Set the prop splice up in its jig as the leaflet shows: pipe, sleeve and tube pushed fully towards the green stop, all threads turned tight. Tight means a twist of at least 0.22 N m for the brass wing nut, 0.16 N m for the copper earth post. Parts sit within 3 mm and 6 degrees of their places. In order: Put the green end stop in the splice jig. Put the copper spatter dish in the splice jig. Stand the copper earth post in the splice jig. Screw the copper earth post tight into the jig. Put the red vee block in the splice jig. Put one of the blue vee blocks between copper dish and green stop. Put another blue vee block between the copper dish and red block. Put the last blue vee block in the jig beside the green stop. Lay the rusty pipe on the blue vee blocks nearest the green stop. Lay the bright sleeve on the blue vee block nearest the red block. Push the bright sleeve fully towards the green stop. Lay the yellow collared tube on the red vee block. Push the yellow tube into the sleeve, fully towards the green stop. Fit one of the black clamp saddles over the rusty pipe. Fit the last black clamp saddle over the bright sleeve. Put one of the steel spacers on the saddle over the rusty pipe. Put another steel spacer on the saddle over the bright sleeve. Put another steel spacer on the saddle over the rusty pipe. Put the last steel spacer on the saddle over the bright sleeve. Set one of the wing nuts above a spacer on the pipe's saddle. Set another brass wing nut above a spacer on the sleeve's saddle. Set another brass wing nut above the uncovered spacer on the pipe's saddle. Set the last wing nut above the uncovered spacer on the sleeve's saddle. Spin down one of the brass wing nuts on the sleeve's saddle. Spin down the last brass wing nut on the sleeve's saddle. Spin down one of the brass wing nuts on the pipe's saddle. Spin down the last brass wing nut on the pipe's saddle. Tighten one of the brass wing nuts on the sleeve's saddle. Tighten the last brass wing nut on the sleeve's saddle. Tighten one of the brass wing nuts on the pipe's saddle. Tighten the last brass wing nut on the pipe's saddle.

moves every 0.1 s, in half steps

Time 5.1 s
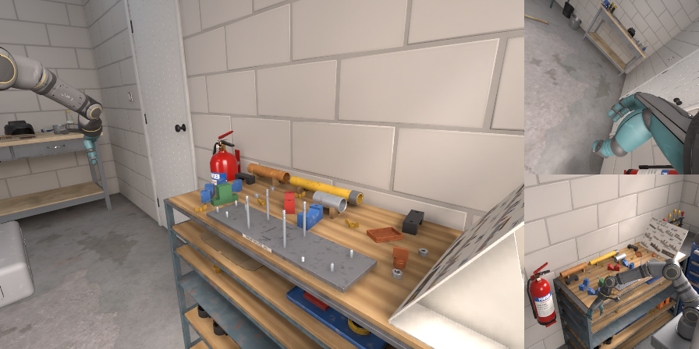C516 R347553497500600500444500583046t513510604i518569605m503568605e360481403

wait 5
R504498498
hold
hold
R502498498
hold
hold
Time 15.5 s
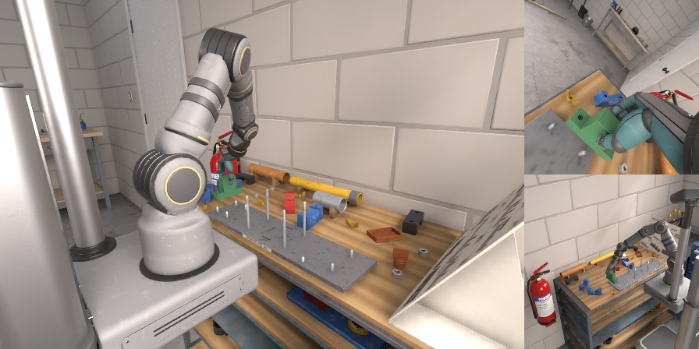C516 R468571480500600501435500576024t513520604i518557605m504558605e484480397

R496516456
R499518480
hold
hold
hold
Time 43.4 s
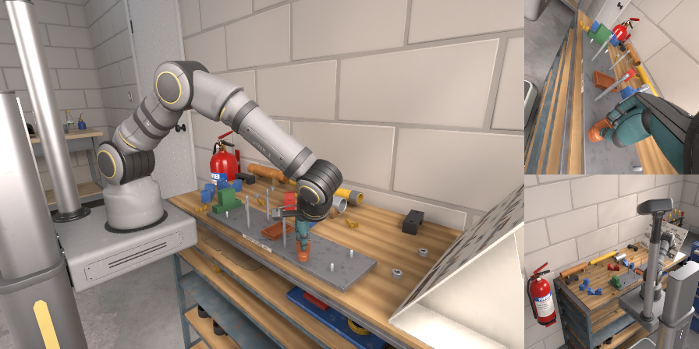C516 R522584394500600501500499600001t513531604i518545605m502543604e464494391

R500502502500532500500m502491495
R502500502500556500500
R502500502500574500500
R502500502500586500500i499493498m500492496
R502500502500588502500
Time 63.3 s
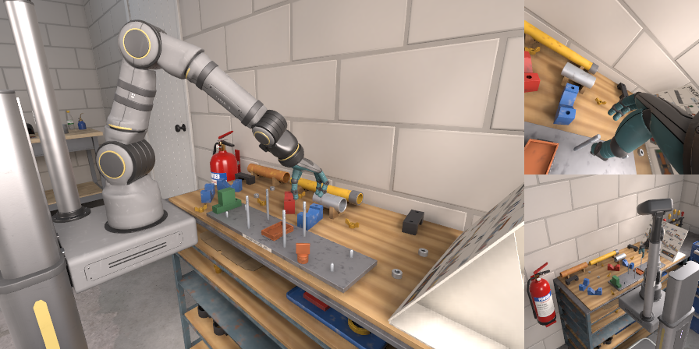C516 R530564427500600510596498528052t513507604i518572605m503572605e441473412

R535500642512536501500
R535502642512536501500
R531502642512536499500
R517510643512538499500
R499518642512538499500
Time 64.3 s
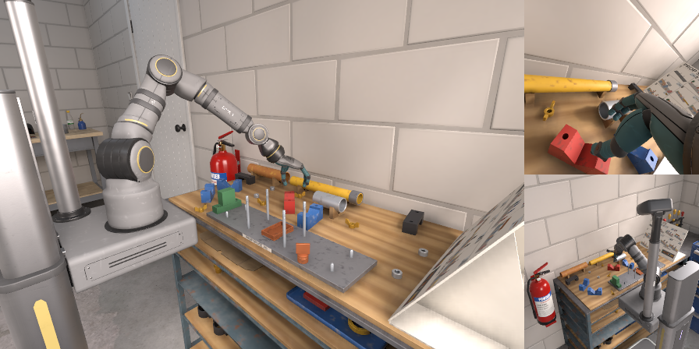C516 R526575479510597523597495477052t513507604i518572605m503572605e434485456

R466554538
R485538515
hold
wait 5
R502500498
hold
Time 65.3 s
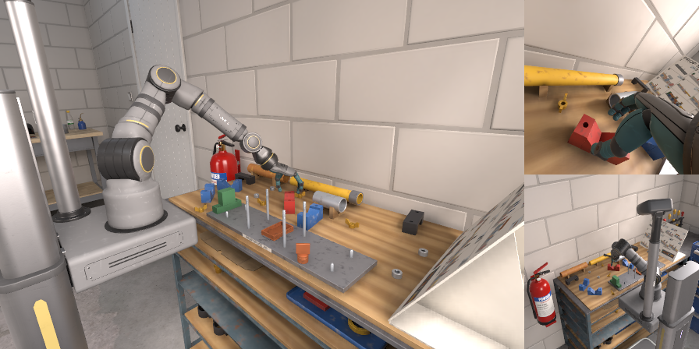C516 R523581482511597523596495474052t513507604i518572605m503572605e430491463

hold
hold
R500510498500500498500
R500522498
R502538496
R502546498
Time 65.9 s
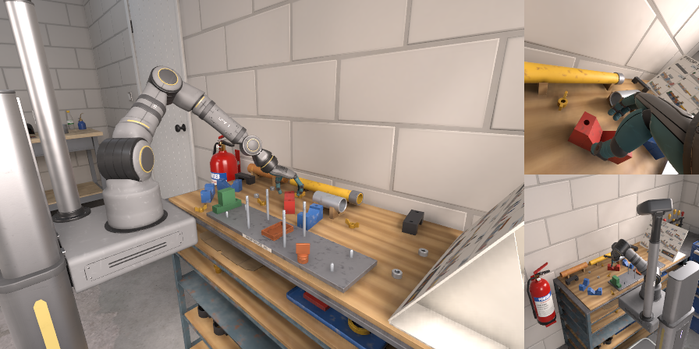C516 R523584482512596523596495474052t513507604i518572605m503572605e431492463

R502550498
R500548500
R500542500
R500532498
R502518498
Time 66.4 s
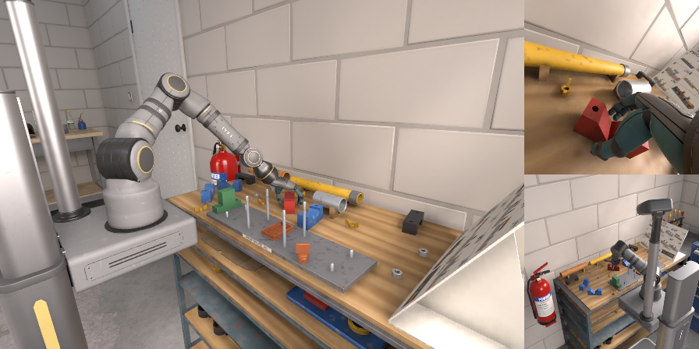C516 R523594482512597523596494474052t513507604i518572605m503572605e435496466

hold
hold
R500500500t500503500i500497500m500497500
Rt500509500i500492500m500492500
Rt500512500i500488500m500488500
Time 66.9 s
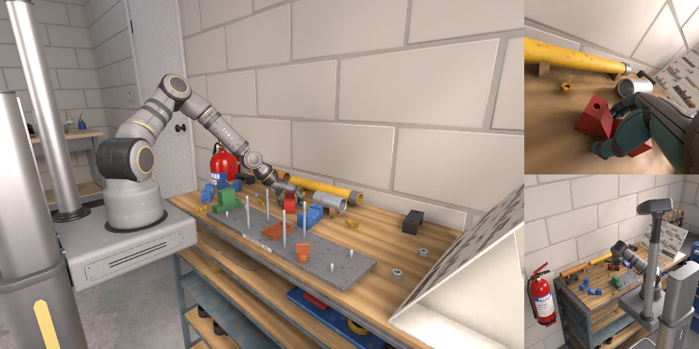C516 R523595482512596523596495474050t513508604i518570605m503571605e436497466

Rt500512500i500488500m500488500
Rt500510500i500489500m500489500
Rt500499500i500499500m500499499
Rt501509498i500495498m500497498
Rt501518495i499490496m500494497
R500498500t502524493i499485496m500491497
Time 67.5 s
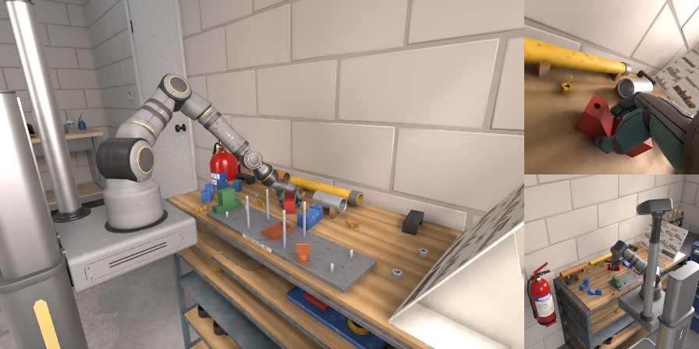C516 R523595482512597523596495474032t513517604i518560605m503563605e436497466

R500486498t502522494
R502474498t502522494i500484496m500489497
R502464498
R500462498t502523494
R500470498
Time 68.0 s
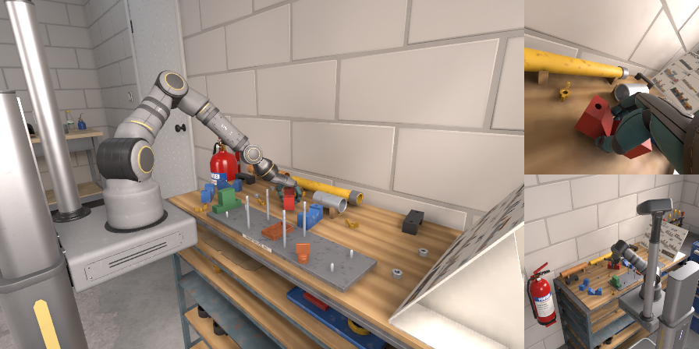C516 R523590482512596524596494474031t513517605i518559605m503562605e434495465

hold
R502492498500502500500
hold
hold
R500498500
R500490500
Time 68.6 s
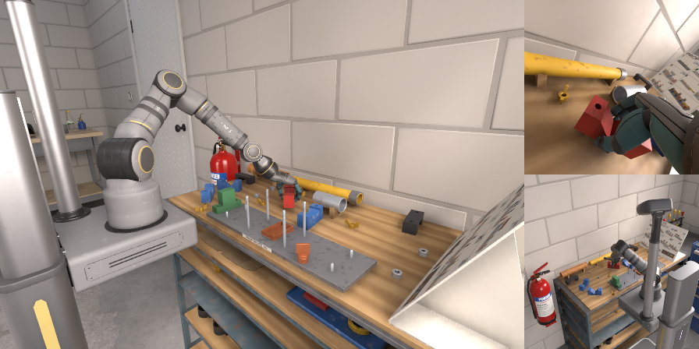C516 R523588482512596523596495473031t513516605i518559605m503561605e433494465

R500478500
R502460496500502500500
R507444488500504500500
R517436475500508500500
R532436453500514500500
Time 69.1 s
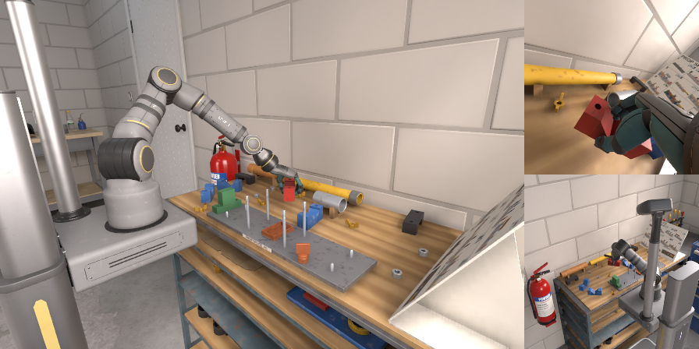C516 R524581481513596523596494471031t513516605i518559605m503561605e430491463

R545450436500518502500
R556468423500520502500
R560484415498522502500
R562494411498522500500
R560496411498522500500
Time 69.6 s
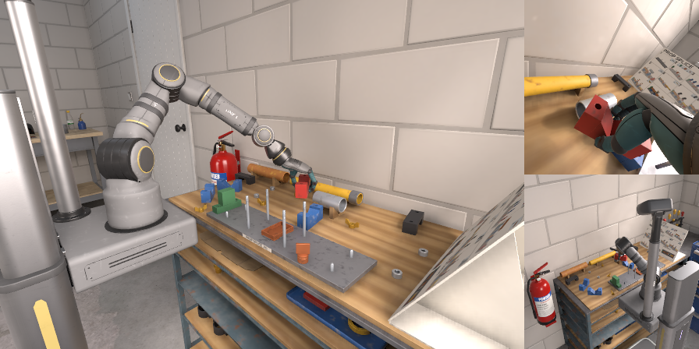C516 R533574467514597521591495460031t513516605i518559605m503561605e436490460

R554498408498522500500
R549496406498522500500t503524493i499486496m501491497
R543498402500522500500
R533498397500522500500
R525498395500522502500
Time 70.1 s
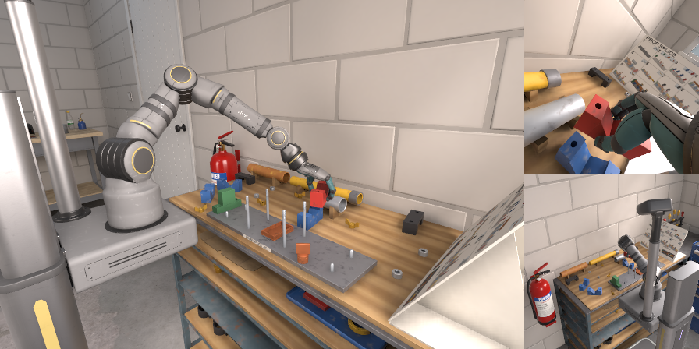C516 R544575446517597518583495445031t513517605i518559605m503561605e446491456

R515496395498522502500
R507496394498522502500
R501498394498522500500
R497498392500522500500
R497498392500522500500
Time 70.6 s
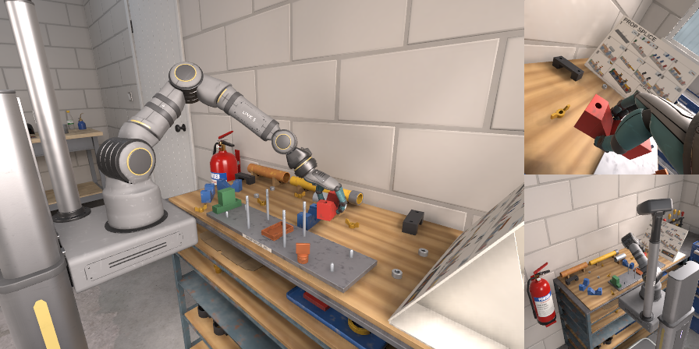C516 R546575424519597514573496432031t514517605i518559605m504561605e451491451

R497496392500522502500
R497496394498522502500
R497496394498522502500
R497500396498522502500
R497502396500522500500
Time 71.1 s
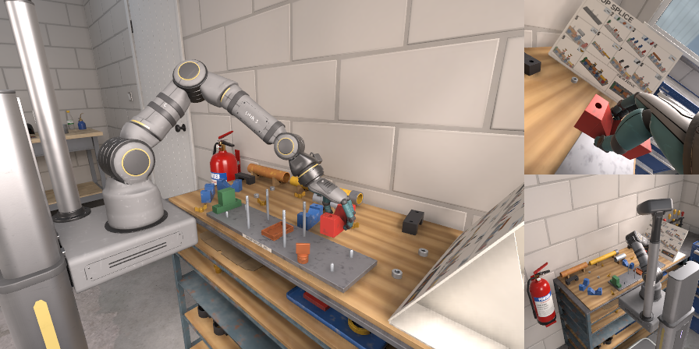C516 R546575402520597511562496422031t514517605i518559605m504561605e457490444

R496516414500518500500
R497536444500514500500
R497550474
R500548492
R500532498t501524493
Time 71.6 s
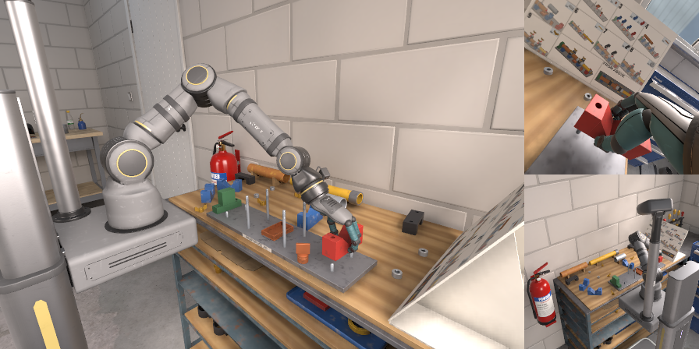C516 R545582390521597509555496416031t514517605i518559605m504561605e463494440

R500516500
hold
hold
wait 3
R500498502498498502500
R500500504496496502500
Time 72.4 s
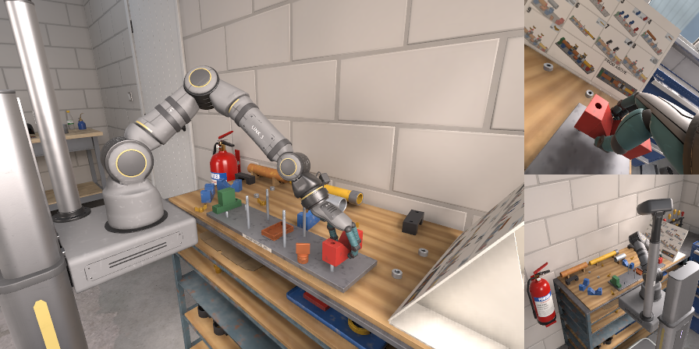C516 R545584390521597509555496416031t513517605i518559605m504561605e464495440

R500502504496496502500
R500504502
R498506500
R498508500
R498508500
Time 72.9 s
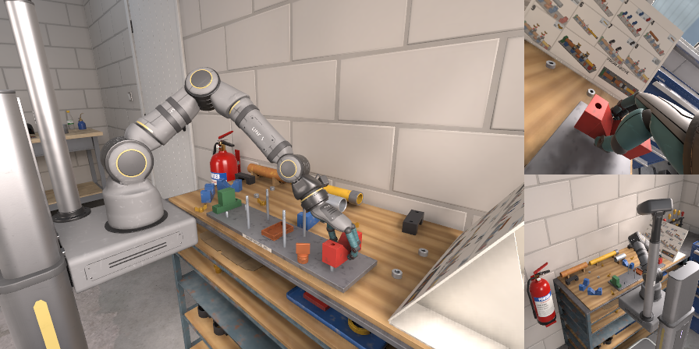C516 R545586390520598507556495417031t513517605i518559605m504561605e465496441

R500510500
R500512500
R500516500
R500518500
R500520500
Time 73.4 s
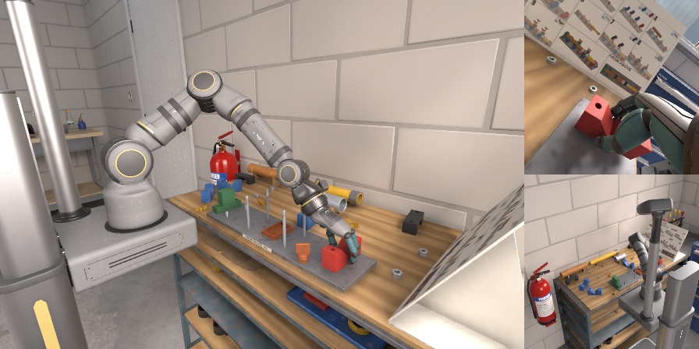C516 R545589390520598508556495417031t513517605i518559605m504561605e466497440

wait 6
R498498502
hold
hold
hold
R500500500t500512497i500492498m500496499
Rt500499500i500499500m500499500
Ri500501500m500501500
Rt500499500i500502500m500502500
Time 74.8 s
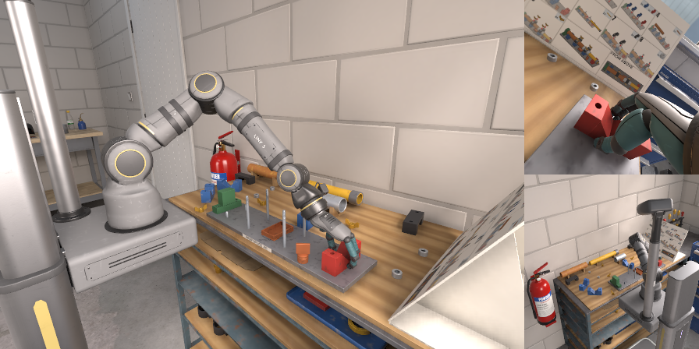C516 R545591390520598508556495417035t513514605i518562605m503564606e467498440

Rt500499500i500502500m500502500
Rt500498500i500503500m500503500
Rt500497500
Rt500498500i500502500m500501500
Rt499500500
Ri500501500
hold
Rt500501500
R500490500
R500472500
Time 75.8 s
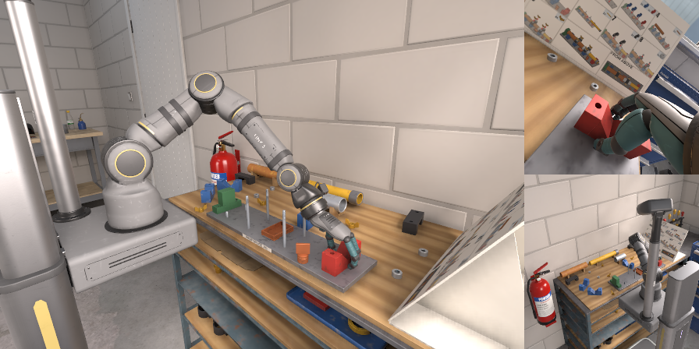C516 R545591390520598508556495417039t513513605i518565605m503566606e467498440

R498446506500498500500t500495500i500506500m500505500
R493420512500494502500t500494500i500507500m500506500
R482408531498486502500
R465408558498476502500
R452416584498466502500
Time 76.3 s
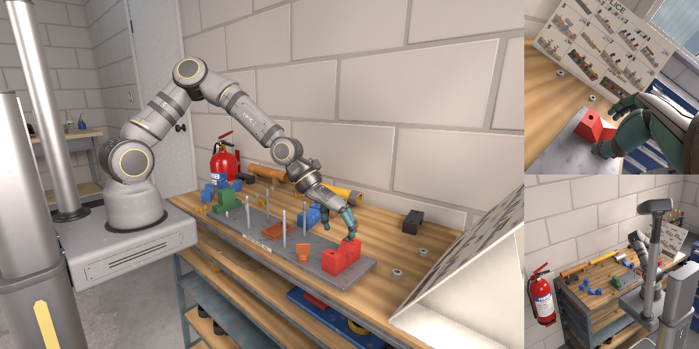C516 R542576395519598508561495421051t512508605i518571605m503571606e458489442

R443424597498460504500
R441432605496458504500
R439438609496456504500
R437450613496454504500
R434460615496452504500
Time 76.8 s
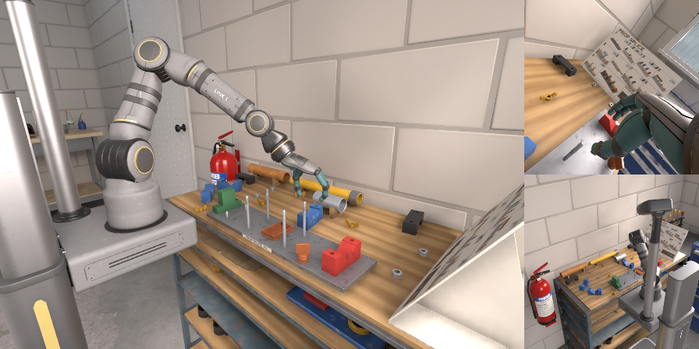C516 R530561416515598510582494443051t512507605i518572605m503571606e435477441

R432474619496452504500
R430484621496452502500
R430492623496452502500
R430498623496450502500
R430500623496450502500
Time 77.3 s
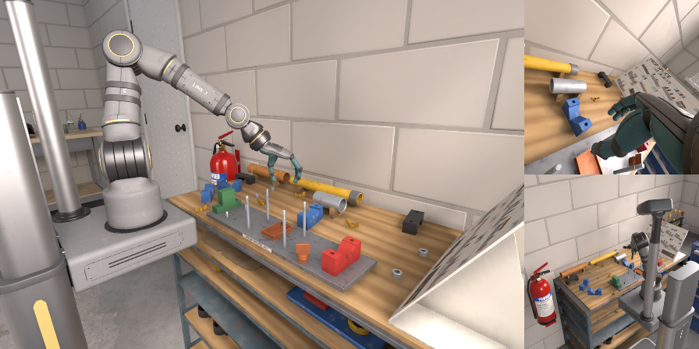C516 R514558444509599511597493478051t512507605i518572605m503571606e418473438

R430500623496450502500
R430500623494452500500
R432498623494452500500
R432500623496452500500
R432500623496450502500
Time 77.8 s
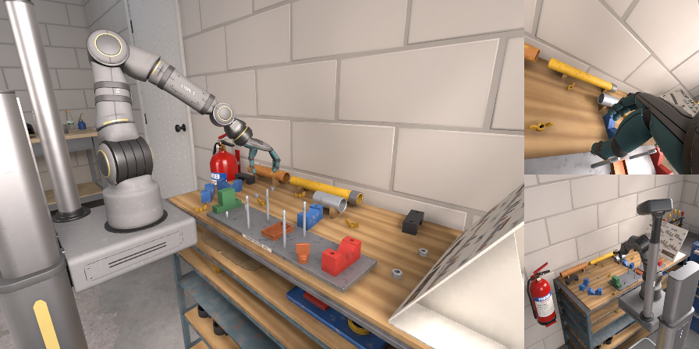C516 R501558466506599509599493509051t512507605i518572605m503571606e409473435

R430500621496450502500
R430500621496450502500
R432500621496450500500
R432504623496452500500
R432510623496452500500
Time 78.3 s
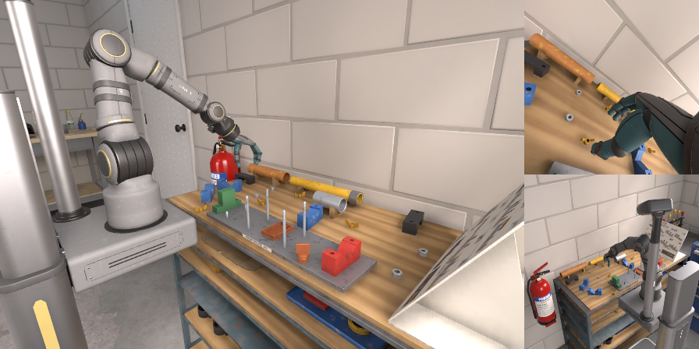C516 R485558494503600507588494546051t512507605i518572605m503571606e409473434

R432518621498452500500
R434528619498452500500
R436540615498452500500
R437552611498454498500
R437560609498454498500
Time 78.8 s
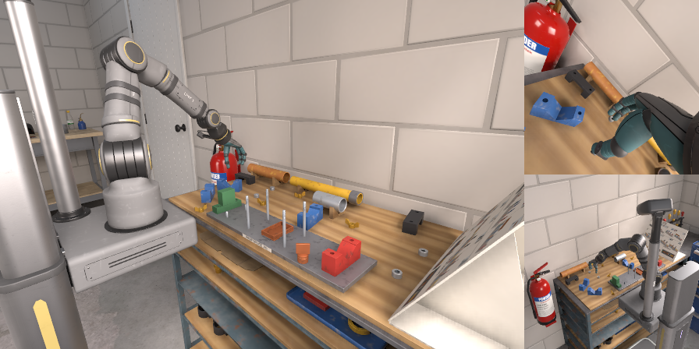C516 R472565516502600504570495571051t512507605i518572605m503571606e415475443

R439566603500458498500
R445568596500460498500
R458566574500468500500
R474560547
R489546523502490502500
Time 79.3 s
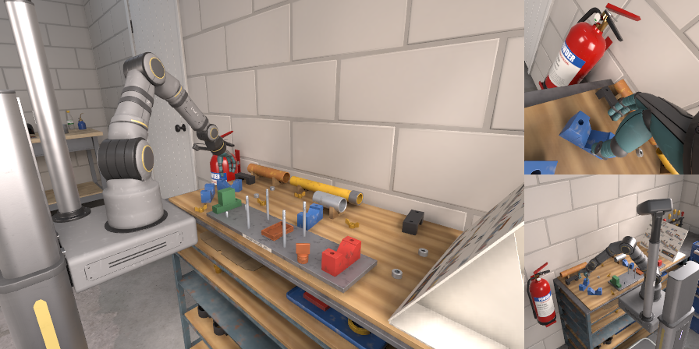C516 R461579535502600503549496587051t512507605i518572605m503571606e422482455

hold
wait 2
R502500498500500500500
hold
hold
R504510498
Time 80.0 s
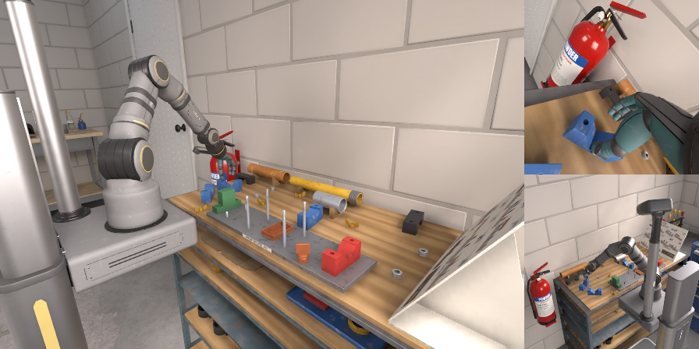C516 R461582535502600504548495588051t512507605i518572605m503571606e424484456

R506520496500500498500
R508536496
R506546496
R504552498
R502550498
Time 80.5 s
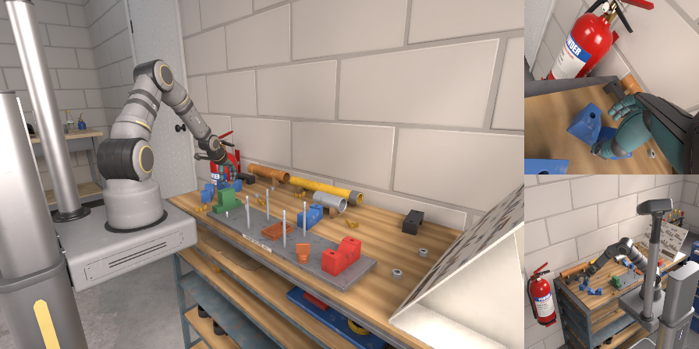C516 R462589535503600504548495588051t512507605i518572605m503571606e426487460

R502542500
R502532498
R500520498
hold
hold
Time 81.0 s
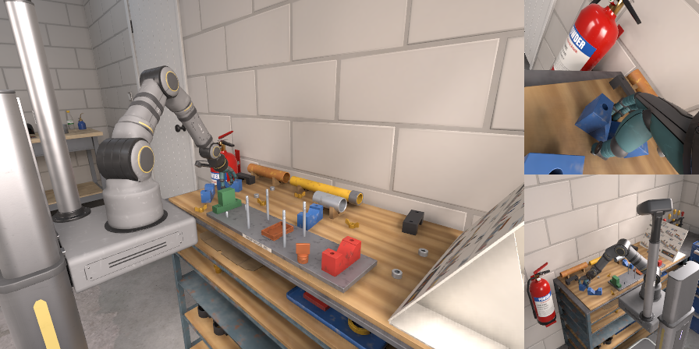C516 R462595535503600504548495588051t512507605i518572605m503571606e428490462

Rt500503500i500498500m500497500
Rt500509500i500492500m500491500
Rt500513500i500488500m500488500
Ri500488500m500487500
Rt500511500i500489500m500497500
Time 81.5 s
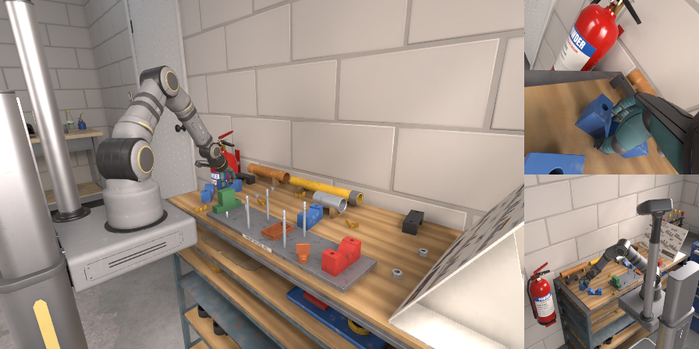C516 R462595535503600504548495588034t512514605i518560606m503562607e428490462

Rt500505500i500497500m500501499
Rt501509499i499496499m500495498
Rt502517496i499490497m500491497
R502500500t502524493i499485495m500489497
R502490500
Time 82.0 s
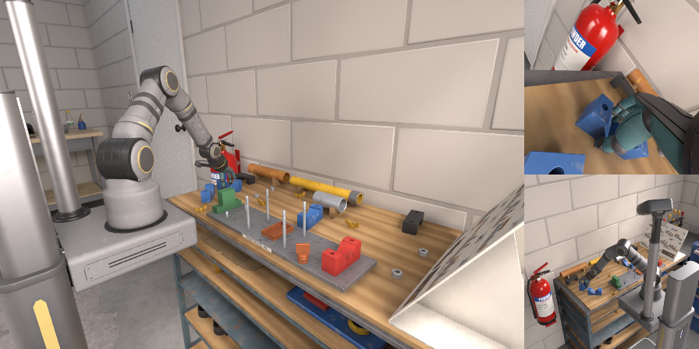C516 R462595535503600504548495588031t512516605i517558605m503561606e428490462

R502476500t502525493i500485496m501489497
R502464500
R502460498
R500470498
hold
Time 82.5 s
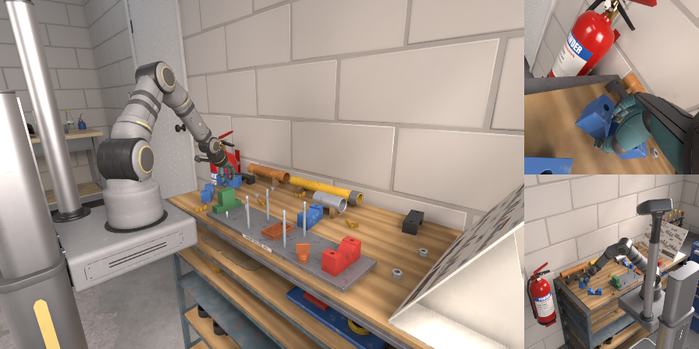C516 R462589535503600504548495588031t512516605i518558605m504561606e427487460

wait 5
R504496498
hold
hold
hold
R506486492500498500500
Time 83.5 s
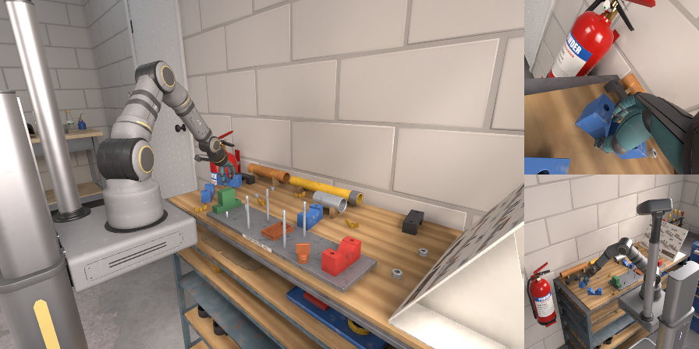C516 R462589535503600504548495588031t512516605i518558605m504561606e427487460

R513474485500494500500
R525456473500490500500
R532442463500484500500
R540428454500480500500
R547418448500478500500
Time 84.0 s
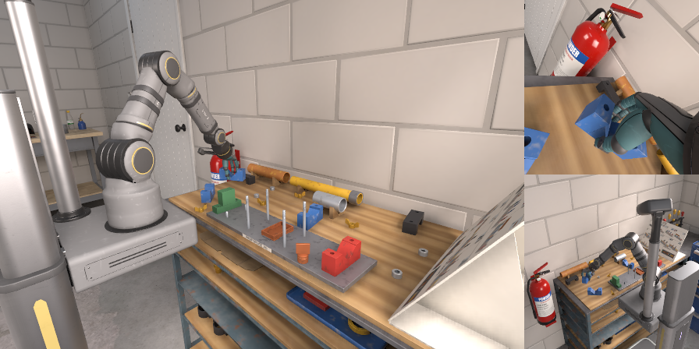C516 R468579529503600504540495592031t512516605i519558605m504561606e434482450

R549414442500476498500
R551414438500474498500
R549422428500472498500e537478400
R548430420500470500500
R542444410500466500500
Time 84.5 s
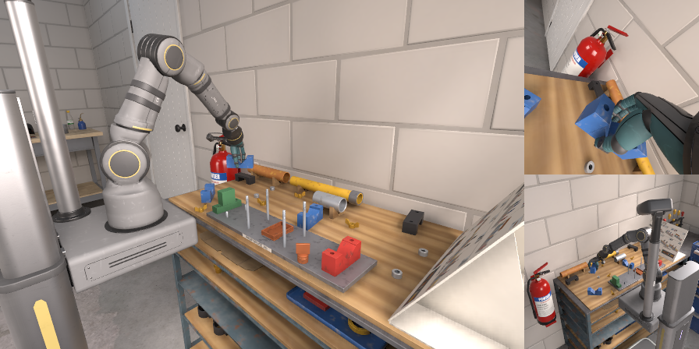C516 R478564515503600505522495597031t512516605i519558605m504561606e443476430

R539456402500466500500
R533472395500464500500
R529484391500464500500
R525492391500464500500
R525496389500466500500
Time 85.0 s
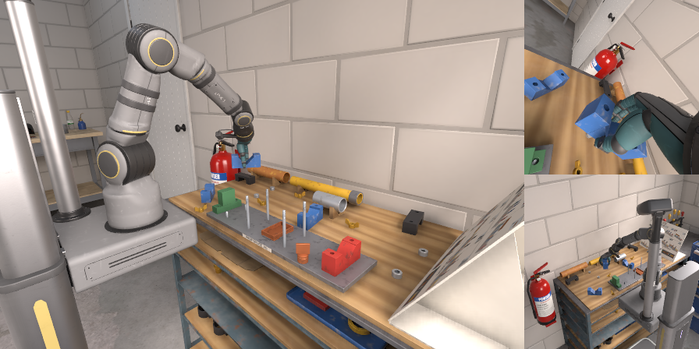C516 R484559493503600505497495600031t512516605i519558605m504561606e444474413

R523496389500466500500
R523498389500466500500
R523498389500464500500
R523498389500464500500
R525498387500464500500
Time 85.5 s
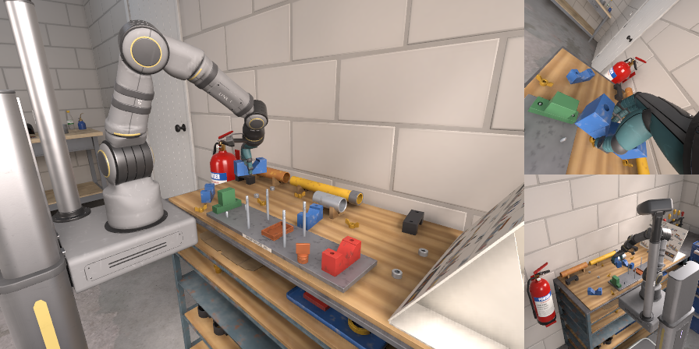C516 R489559470503600506472495596031t513516605i519558605m504561606e443475403

R523498387500466500500t503525493i499485495
R525498387500466498500
R523500391500466498500
R523504401500468500500
R518512417500474500500
